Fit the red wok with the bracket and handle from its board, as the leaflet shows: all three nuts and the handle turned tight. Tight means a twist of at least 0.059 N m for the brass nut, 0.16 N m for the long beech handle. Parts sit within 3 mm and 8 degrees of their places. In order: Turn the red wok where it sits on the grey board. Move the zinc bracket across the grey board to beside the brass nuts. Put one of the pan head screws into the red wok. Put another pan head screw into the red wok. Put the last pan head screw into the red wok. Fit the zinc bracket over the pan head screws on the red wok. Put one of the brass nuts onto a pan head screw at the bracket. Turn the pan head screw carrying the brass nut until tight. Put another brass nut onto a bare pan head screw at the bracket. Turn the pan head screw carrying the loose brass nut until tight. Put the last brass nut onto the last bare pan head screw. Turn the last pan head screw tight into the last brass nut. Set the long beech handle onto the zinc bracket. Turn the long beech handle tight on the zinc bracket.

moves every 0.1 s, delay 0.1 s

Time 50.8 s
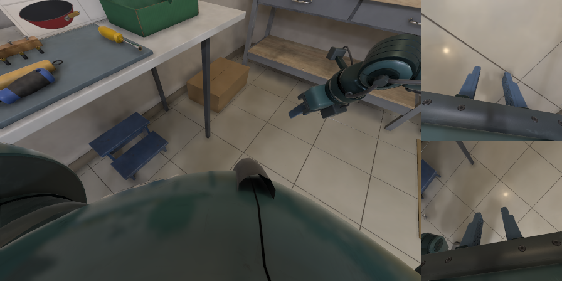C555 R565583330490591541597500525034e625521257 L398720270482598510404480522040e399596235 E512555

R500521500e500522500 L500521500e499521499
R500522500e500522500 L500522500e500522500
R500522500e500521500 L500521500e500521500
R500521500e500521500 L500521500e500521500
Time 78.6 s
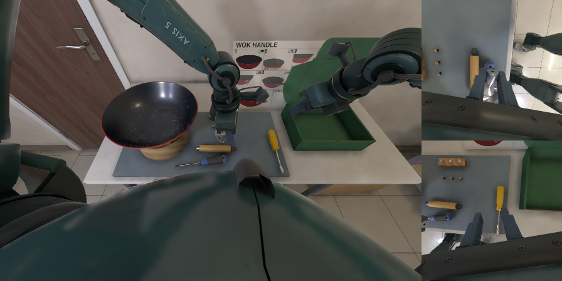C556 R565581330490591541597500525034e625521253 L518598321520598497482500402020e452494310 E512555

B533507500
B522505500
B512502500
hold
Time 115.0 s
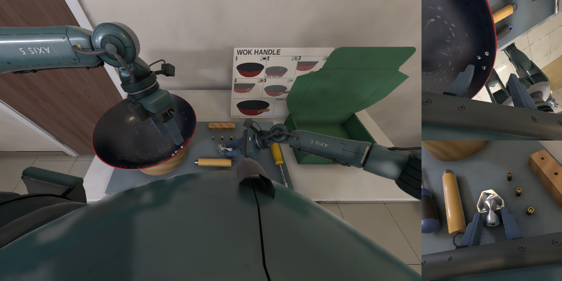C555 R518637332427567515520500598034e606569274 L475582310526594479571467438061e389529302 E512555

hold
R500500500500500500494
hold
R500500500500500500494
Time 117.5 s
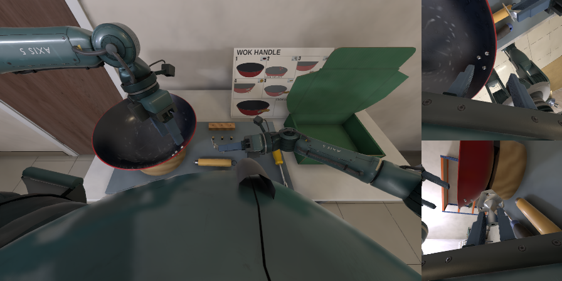C555 R507610316402518498516590540021e610576264 L475583310526594479571467438061e389529302 E512555

R491485486472506517500e499515484
R491485486472506517500e499514484
R492486486472506517500
R493486486472505517500
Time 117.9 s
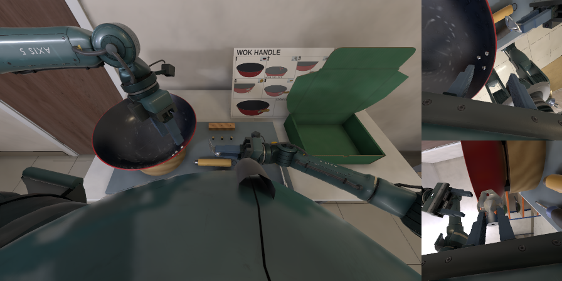C555 R503603310400493506493600499021e610583257 L475583310526594479571467439061e389529302 E512555

R493486486472504518500
R493488487472504518500
R492490488472504517500
R492491489472504517500
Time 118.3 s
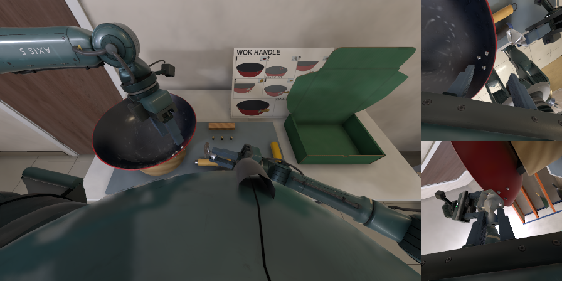C555 R500597304406472520466585460021e608590248 L475583310526594479571467439061e389529302 E512555

R491492490472505517500
R490495491471505516500
R490497492471504514500
R490499492470504513500
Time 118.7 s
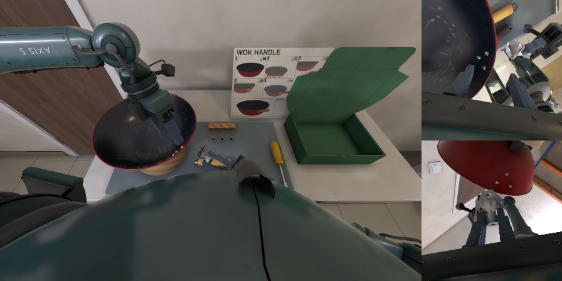C555 R496594300417463540445550433021e602599235 L475582310526594479571467439061e389529302 E512555

R489501492471504512500
R490502493476503510500
R493502495482502507500
R497501498490501503500
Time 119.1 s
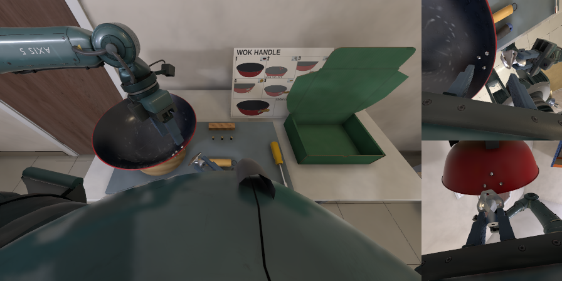C555 R492594297425469559436509424021e594605221 L475582310526594479571467438061e389529302 E512555

R499500499497500501500
hold
hold
R492505505
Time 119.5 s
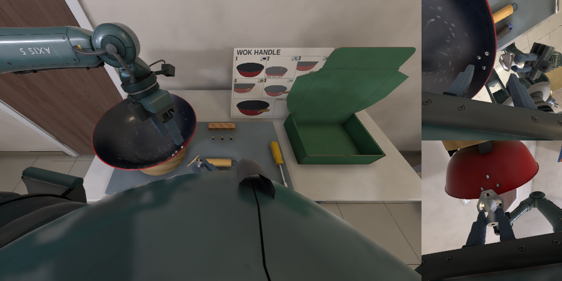C555 R491594296427472562435500424021e592606217 L475583310526594479571467438061e389529302 E512555

R485511510501499499500
R482512513
R484510512500499499500
R488505508
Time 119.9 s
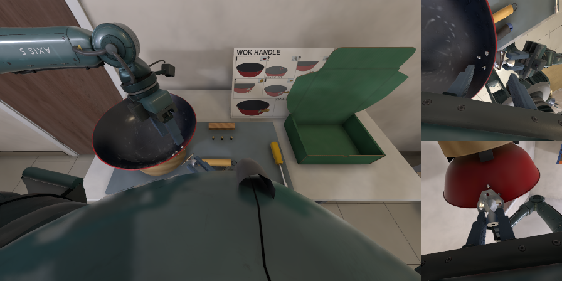C555 R486597300426472561436502423021e587608222 L475583310526594479571467438061e389529302 E512555

R492500505
hold
R499499501
hold
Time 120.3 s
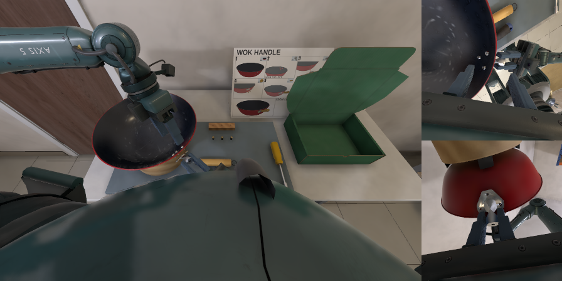C555 R482598302426472561436502423021e584609225 L475583310526594479571467438061e389529302 E512555

hold
R500499501
R499499501
R498498501
R498498502
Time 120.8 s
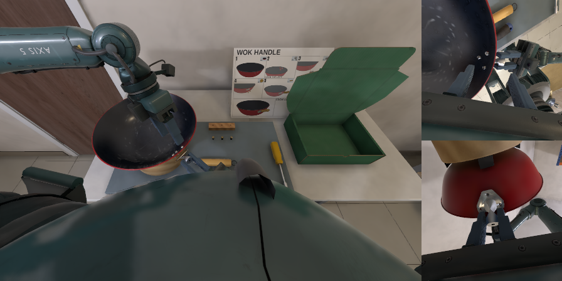C555 R482598303426472561436502423021e584610225 L475583310526594479571467438061e389529302 E512555

R498498502
R497498502
R497498502
R498498502
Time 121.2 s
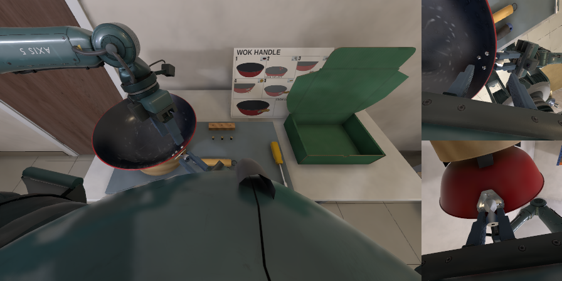C555 R480597304426472561436502423021e582610225 L475583310526594479571467438061e389529302 E512555

R498498502
hold
hold
R500500500
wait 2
L504513496500500500497
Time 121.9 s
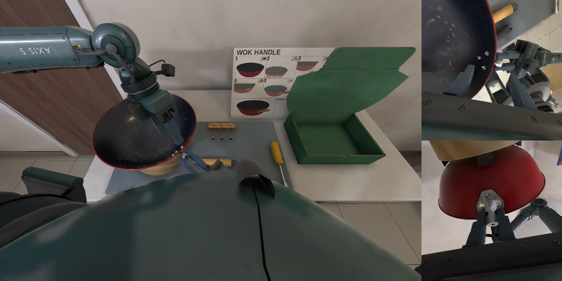C555 R480596304426472561436502423021e581610226 L475583310526594479571467438061e389529302 E512555

L507525492500500500496
L508527492
L507524493500499499497
L505519494
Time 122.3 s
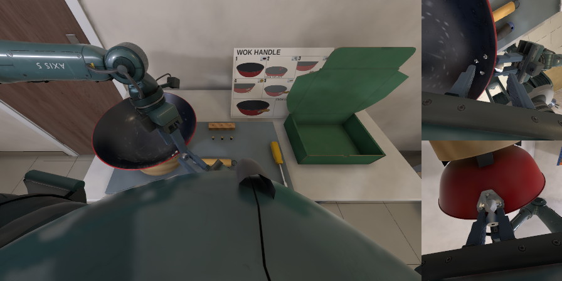C555 R480596304426472561436502423021e581610226 L477591307525594479572467438057e390531304 E512555

L503514496500500500497
L502507498
hold
L500500500
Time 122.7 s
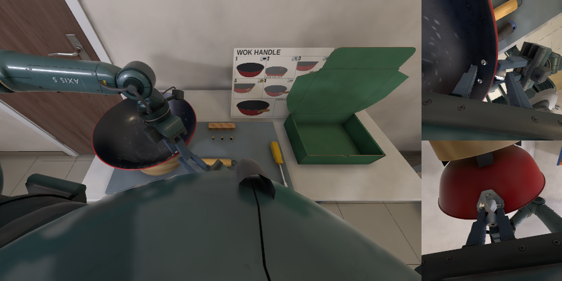C555 R480596304426472561436502423021e581610226 L479597306526594479572467439051e392534305 E512555

L500500500500500500497
hold
L500500500500500500497
hold
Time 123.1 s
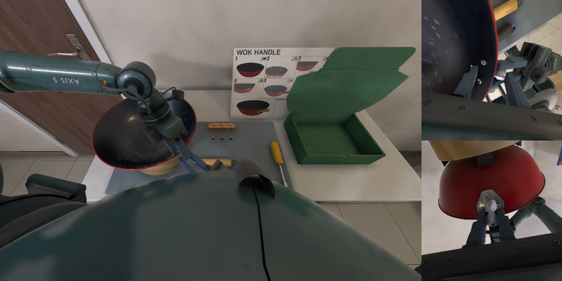C555 R480596304426472561436502423021e581610226 L479597306526594479572467439048e392534305 E512555

L500500500500500500497
hold
L500500500500500500497
hold
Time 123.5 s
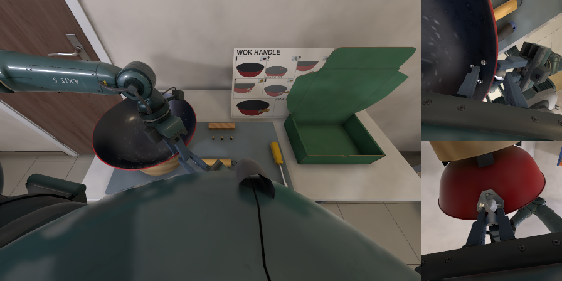C555 R480597304426472561436502423021e581610226 L479597306526594479572467439043e392534305 E512555

hold
hold
hold
hold
